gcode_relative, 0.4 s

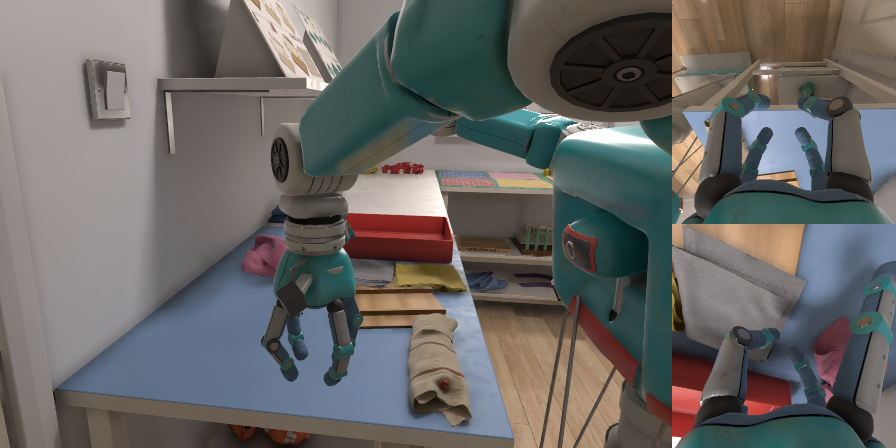R 547 -333 62, -1 0 -100, 90 -44 -1, 17, tips 0 -15 122, 96 0 109, 0 15 121, -96 0 109. L 483 208 110, 0 0 -100, 74 67 0, 44, tips 0 29 123, 29 0 123, 0 -29 123, -28 0 123. Base. Camera 405 646 371, 12 -96 -24, -99 -13 0

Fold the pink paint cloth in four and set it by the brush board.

T1 G91 G1 X40.8 Y6.2 Z-6.2 A0.2 B-0.5 C15.5 S10.0
T1 M100 (thumb) 0.0 1.7 -0.2
T2 G91 G1 X0.0 Y0.0 Z0.0 A0.0 B0.0 C0.0 S43.9
